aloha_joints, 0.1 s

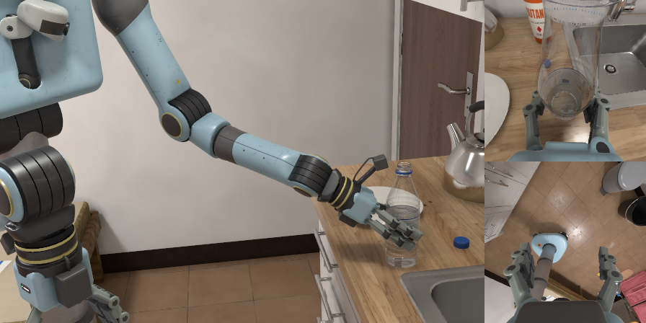R joints 30 0 86 0 -115 0, 516 -241 189, 0 0 -100, 0 -100 0, 104. L joints 16 11 63 -35 -36 -123, 606 449 69, 68 48 -55, 57 -82 0, 58. Torso joints 703. Camera 1047 -493 644, -63 68 -37, 75 66 -8
[0.285, 0.192, 1.099, -0.605, -0.627, -2.145, 0.55, 0.515, 0.000, 1.494, -0.001, -2.009, 0.000, 1.00, 0.703]

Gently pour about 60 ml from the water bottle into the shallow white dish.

[0.284, 0.193, 1.099, -0.604, -0.626, -2.145, 0.50, 0.515, 0.000, 1.494, -0.001, -2.009, 0.000, 1.00, 0.703]
